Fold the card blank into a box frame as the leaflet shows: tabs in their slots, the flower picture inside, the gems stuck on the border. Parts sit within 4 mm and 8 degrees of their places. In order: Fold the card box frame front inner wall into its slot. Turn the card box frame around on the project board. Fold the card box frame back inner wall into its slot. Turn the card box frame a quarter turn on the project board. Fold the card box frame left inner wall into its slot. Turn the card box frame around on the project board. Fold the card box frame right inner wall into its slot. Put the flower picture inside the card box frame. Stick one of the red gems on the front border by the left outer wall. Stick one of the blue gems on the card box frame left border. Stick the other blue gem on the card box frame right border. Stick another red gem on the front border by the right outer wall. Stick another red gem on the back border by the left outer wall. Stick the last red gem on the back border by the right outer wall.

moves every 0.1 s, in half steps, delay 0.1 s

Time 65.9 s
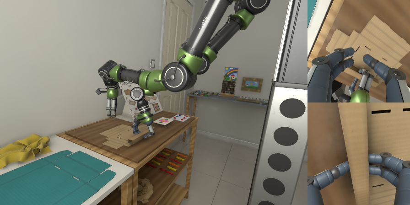C512 R491597473486599508414484549024t500480628i512520630m488520630e558496479 L452566469500600500501500600016t500517645i512483647m488484647e526509406

R500456493503496507500m500489495
R507462497508480514500t500513494
R515472507509460520500t500512494
R522484518508440521500
R524492529505426518500
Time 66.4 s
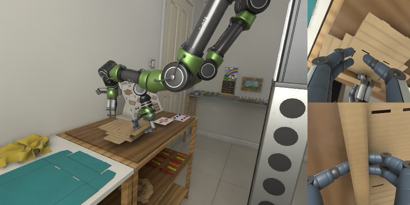C512 R491590473477597509410476537024t500480628i512520630m488520630e568503479 L452566469500600500501500600016t500517645i512483647m488484647e526509406

R522496540503414514500
R519498545502406511500
R511500550501396510500
R504500550500390507500
R494500551500384504500
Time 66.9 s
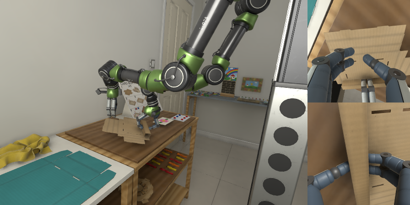C512 R494590481467594491409466476024t500480628i512520630m488520630e579508481 L452566469500600500501500600016t500517645i512483647m488484647e526509406

R485498547498380503500
R476498542499378502500
R466498535500376500500
R461498525503376499500
R457498516504378500500
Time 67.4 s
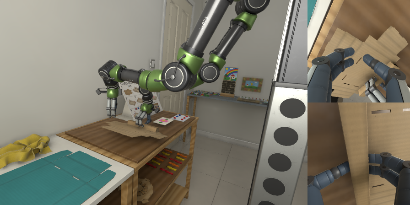C512 R489590489484593467459464417024t500480628i512520630m488520630e574506484 L452566469500600500501500600016t500517645i512483647m488484647e526509406

R457498501504380500500
R458498492506382502500
R461496483508388503500
R467496477510394504500
R473496471510402506500
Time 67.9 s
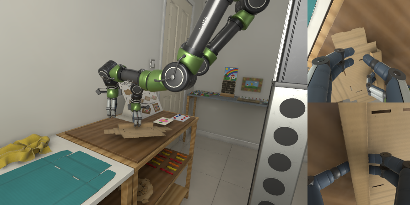C512 R481590489513594469535467412024t500480628i512520630m488520630e561498485 L452566469500600500501500600016t500517645i512483647m488484647e526509406

R480498468511408509500
R488504471513420513500
R496512476514432518500
R503524488513454517500
R508532498509476515500
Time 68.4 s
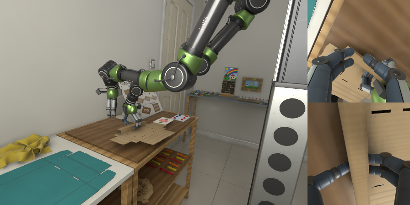C512 R477591484518598488581478445024t500480628i512520630m488520630e560498481 L452566469500600500501500600016t500517645i512483647m488484647e526509406

R507534504
R507534504
R502522501501500503500t500512495
R503514499
hold
